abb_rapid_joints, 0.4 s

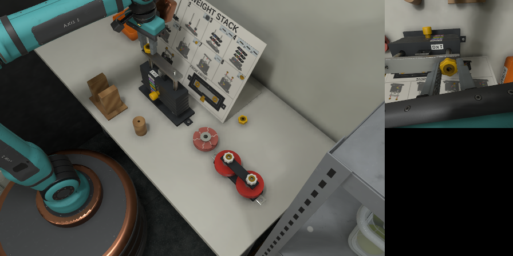R joints 32 -15 103 0 92 -19, 437 -232 218, 0 1 -100, 23 97 1, 28. Camera -195 -677 1001, 47 22 -85, 43 -91 0
MoveAbsJ [31.9,-14.5,102.9,0.4,91.7,-18.8], vmax, fine, tool0;
g_MoveTo 28.3;

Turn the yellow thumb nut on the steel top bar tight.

MoveAbsJ [31.9,-14.5,102.9,0.4,91.9,39.7], vmax, fine, tool0;
g_MoveTo 18.5;
